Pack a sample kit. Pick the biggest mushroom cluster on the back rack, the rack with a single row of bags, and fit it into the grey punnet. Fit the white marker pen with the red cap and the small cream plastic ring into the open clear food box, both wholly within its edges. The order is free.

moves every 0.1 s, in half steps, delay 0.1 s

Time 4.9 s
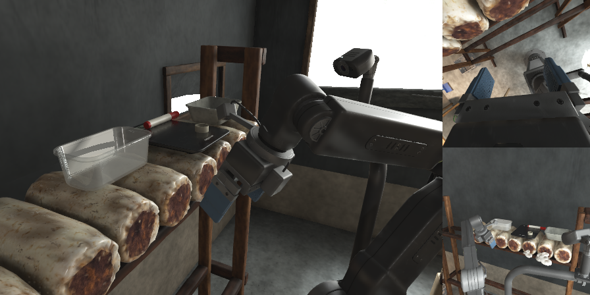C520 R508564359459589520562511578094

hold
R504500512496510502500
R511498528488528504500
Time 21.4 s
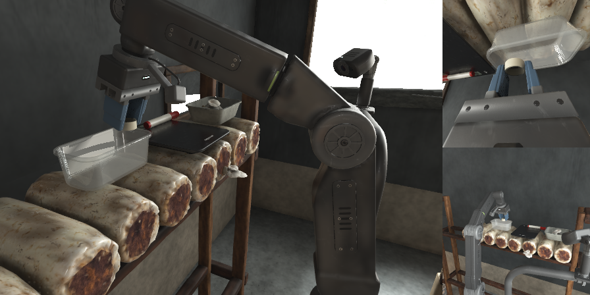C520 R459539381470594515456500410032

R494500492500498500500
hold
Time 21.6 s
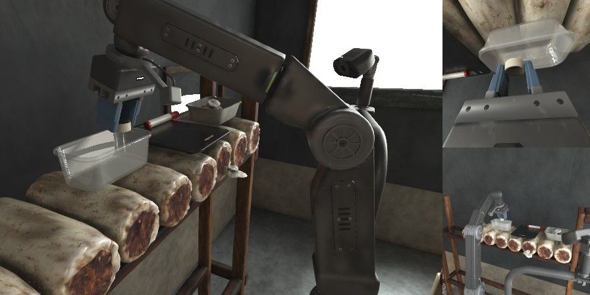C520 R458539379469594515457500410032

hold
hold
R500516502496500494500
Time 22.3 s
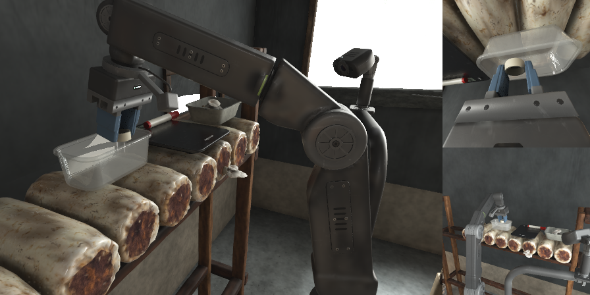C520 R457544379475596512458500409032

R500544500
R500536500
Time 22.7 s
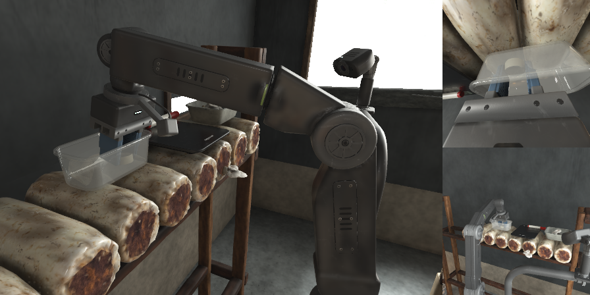C520 R458555379478597511457500410032

R500504500
hold
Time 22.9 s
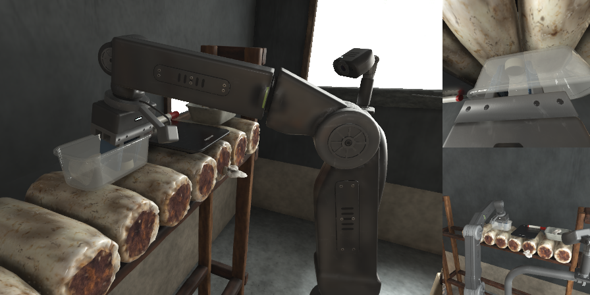C520 R458557379478597511457500410032

hold
R500500500500500500505
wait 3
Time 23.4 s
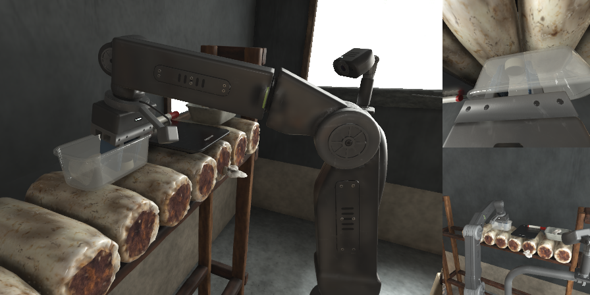C520 R458557379478597511457500410032

hold
hold
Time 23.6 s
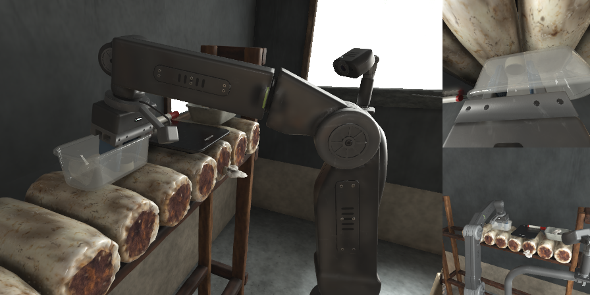C520 R458557379478597511457500410037

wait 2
R500474500
R500446500
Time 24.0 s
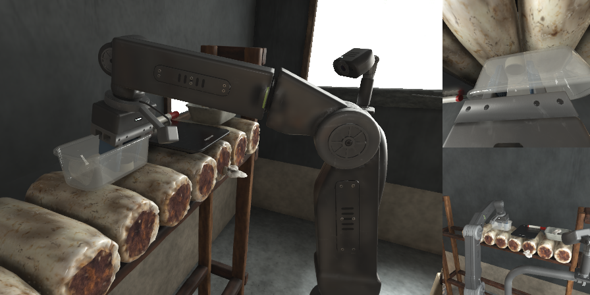C520 R458557379478597511457500410037

R500424508498506500500
R502418520496516502500
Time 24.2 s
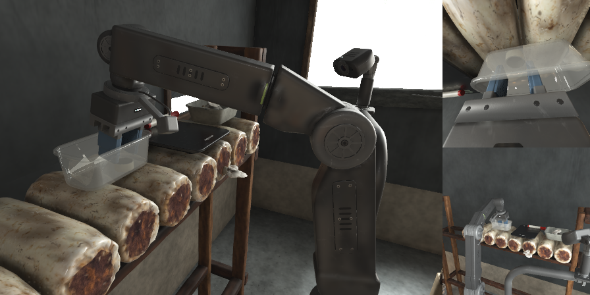C520 R458552379478597511457500410037

R505442544494534508500
R507474566492552510500
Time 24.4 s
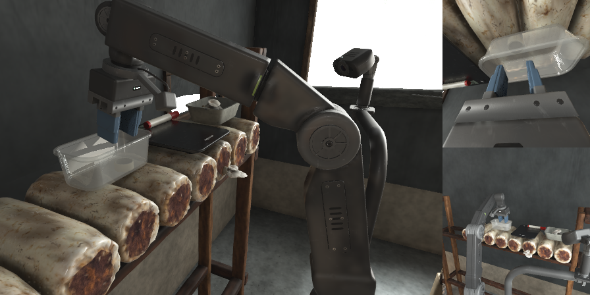C520 R458543381478597510453499412037

R510492576488560512500
R510496578488562512500
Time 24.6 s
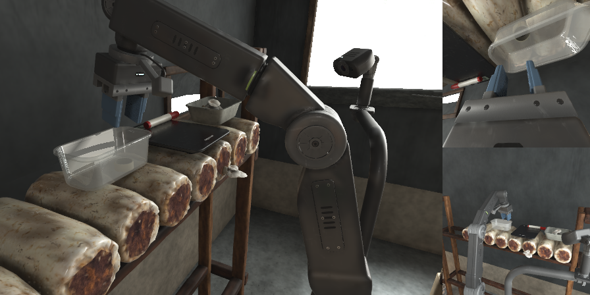C520 R458539388476596512437494422037

R510500578490562512500
R510502578490562510500
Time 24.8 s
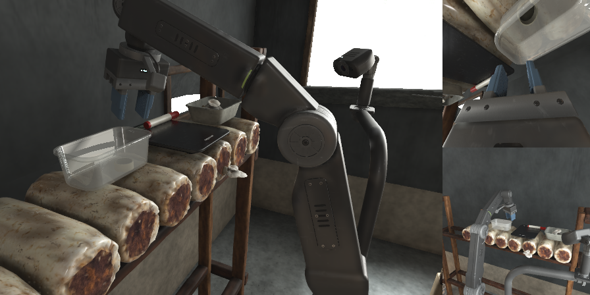C520 R460539396474596513422487439037

R512502580492562508500
R512504580494562504500
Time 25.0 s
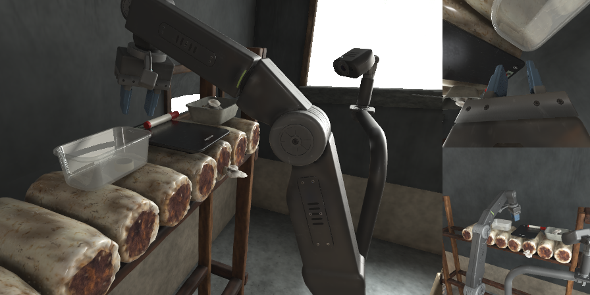C520 R461539405474595515410482460037

R512508580496564502500
R512510582500564502500
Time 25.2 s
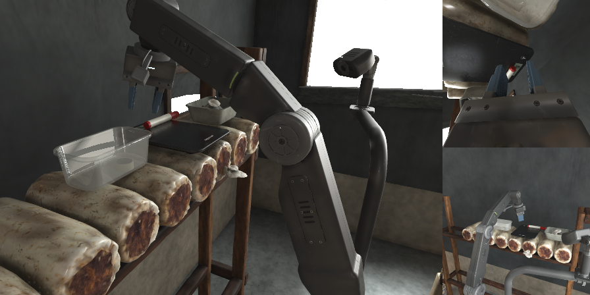C520 R462539413476595519404479482037

R514512580502562502500
R514512576502560502500
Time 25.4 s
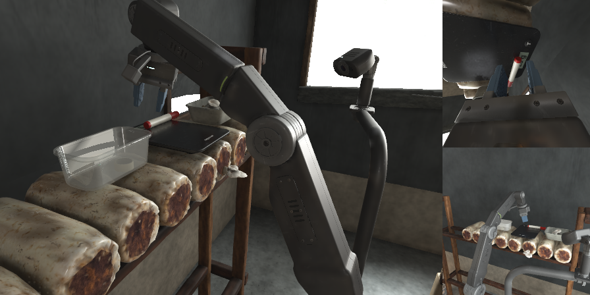C520 R463540422481595524402479506037

R509508562504548502500
R507506542504534500500
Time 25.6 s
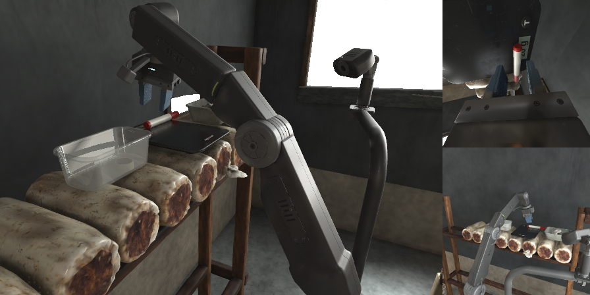C520 R465542431486595528406478527037

R504502522502518500500
hold
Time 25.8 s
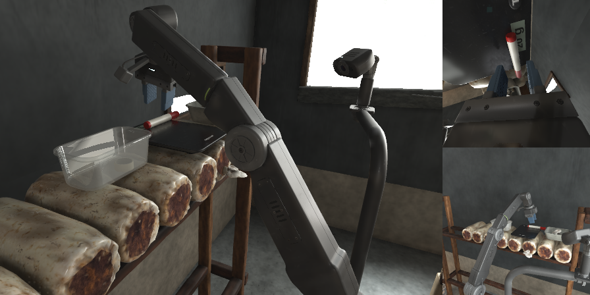C520 R465542435489595531410477537037

R500500500
hold
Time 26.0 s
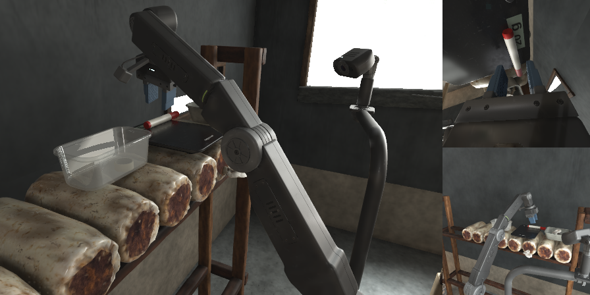C520 R466542436490594531412477542037

hold
hold
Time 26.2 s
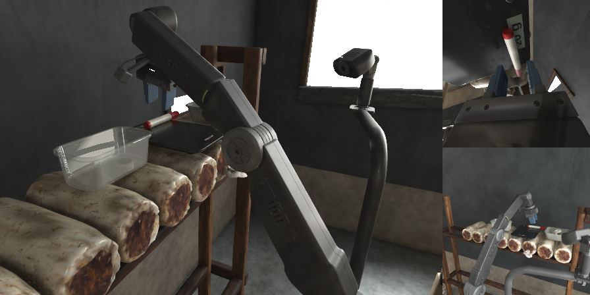C520 R466543436490594531412477542037

hold
R496516500496498496497
R492532500492498492496
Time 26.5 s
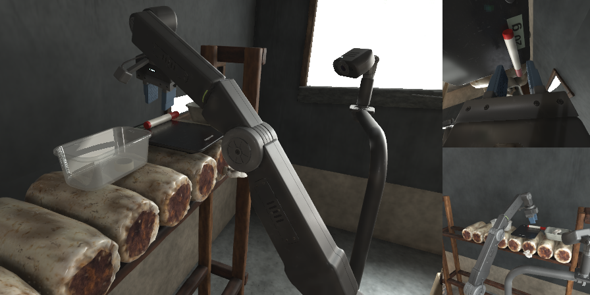C520 R466543436490595531412477542037

R490542500488498488500
R492544500488500488500
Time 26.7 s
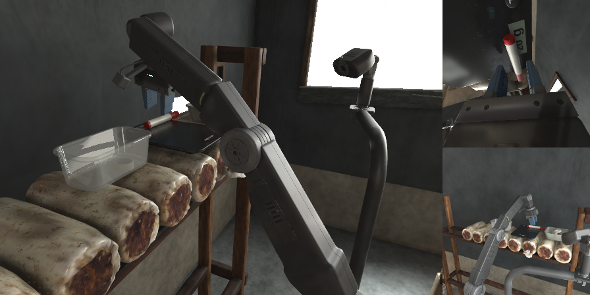C520 R465547436494596528411482542033

R496538502490500490497
R500526504494500492500
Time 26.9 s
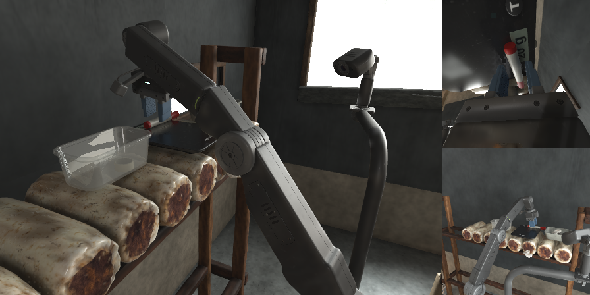C520 R464552436498597523410488542030

R502514504496500496497
hold
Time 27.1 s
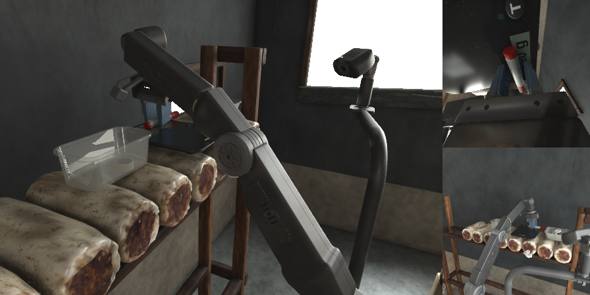C520 R464554437500598521410491542027

R500500500
R500500500500500500497
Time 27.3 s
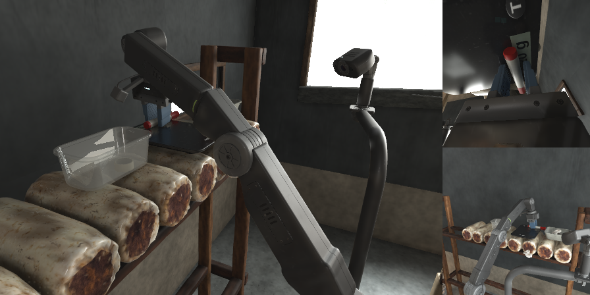C520 R464554437500598521410491542027

hold
R500500500500500500497
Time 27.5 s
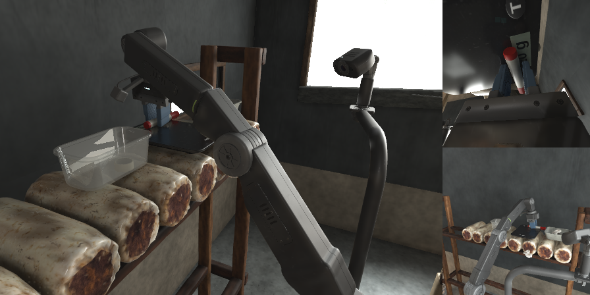C520 R464554437500598521410491542024

hold
R500500500500500500497
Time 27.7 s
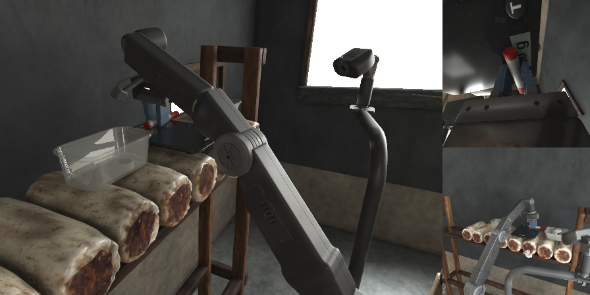C520 R464554437500598521410491542021

hold
R500500500500500500497
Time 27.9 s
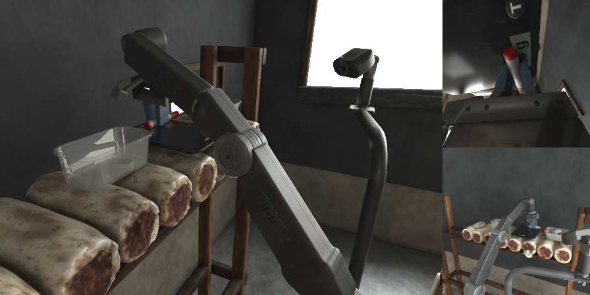C520 R464554437500598521410492542018

hold
hold
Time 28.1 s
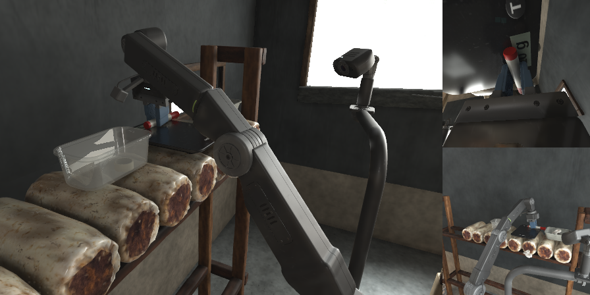C520 R464554437500598521410492542017

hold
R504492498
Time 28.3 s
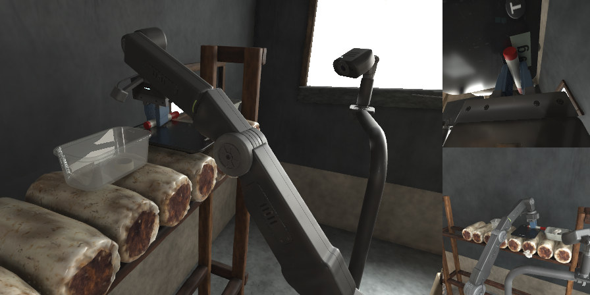C520 R464554437500598521410492542017

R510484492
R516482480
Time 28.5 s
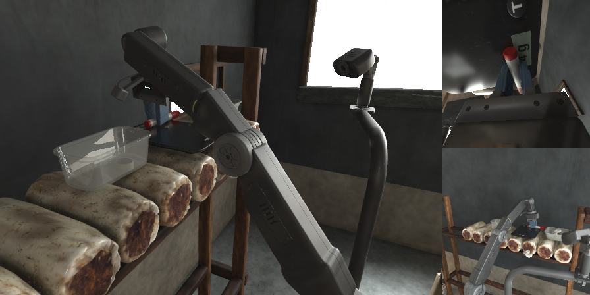C520 R465553437500598521410492542017

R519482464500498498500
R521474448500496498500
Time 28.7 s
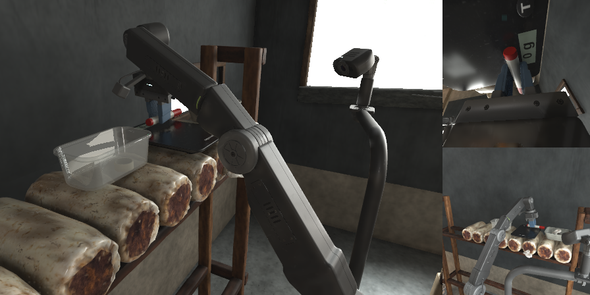C520 R466551434501598521410492542018

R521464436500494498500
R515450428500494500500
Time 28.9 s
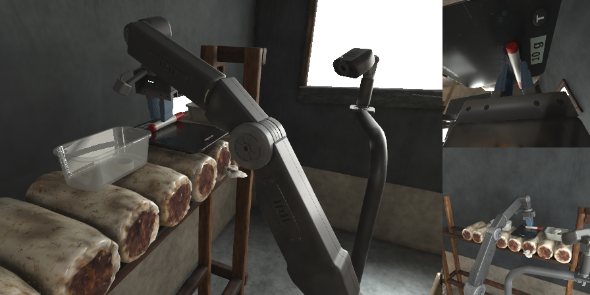C520 R468549430501598521409492541018

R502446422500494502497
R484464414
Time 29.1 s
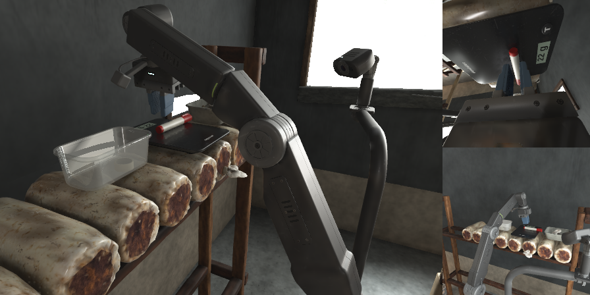C520 R470543420500598521408492538015

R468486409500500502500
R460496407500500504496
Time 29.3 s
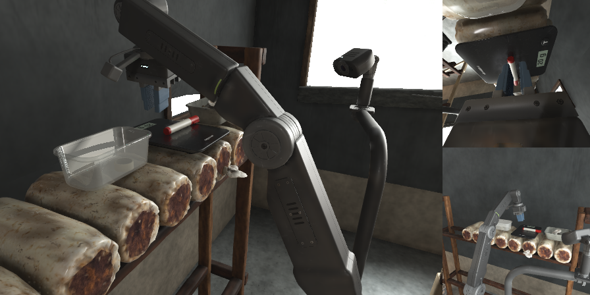C520 R468539410500598521408491537013

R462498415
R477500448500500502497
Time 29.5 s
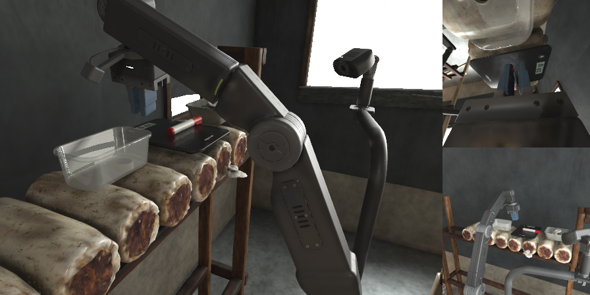C520 R463539400498598522408490537011

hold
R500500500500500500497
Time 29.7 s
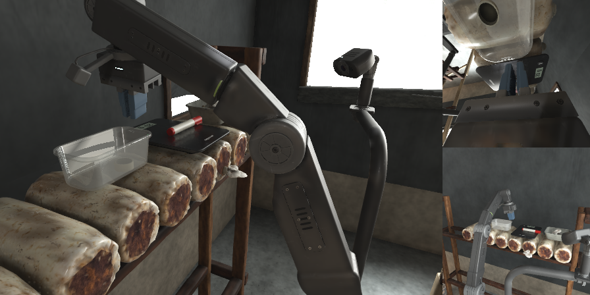C520 R461539396498598522408489538007

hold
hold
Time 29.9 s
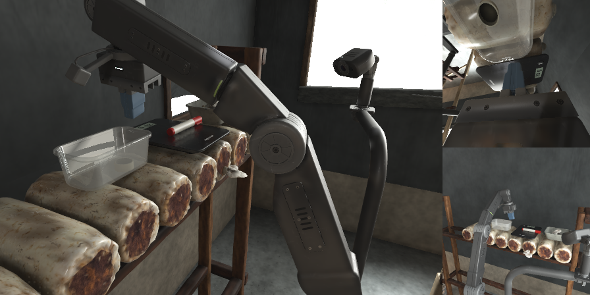C520 R461539396498598522408490537000

R514504522496502504509
R533508545494502506519
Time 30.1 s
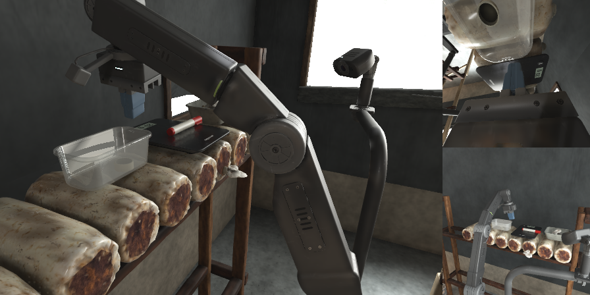C520 R462539396498598522408489538000

R547510567490504510500
R556514579488504512530
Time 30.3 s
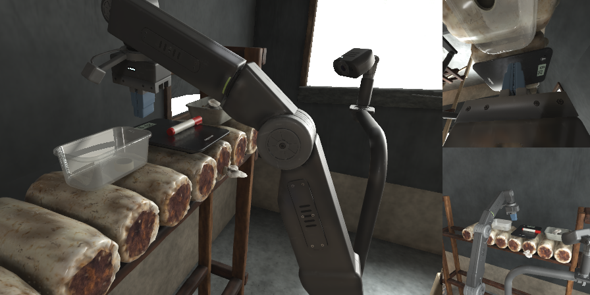C520 R466540402495598519409488539004

R560514583488506512500
R558512581488506510518
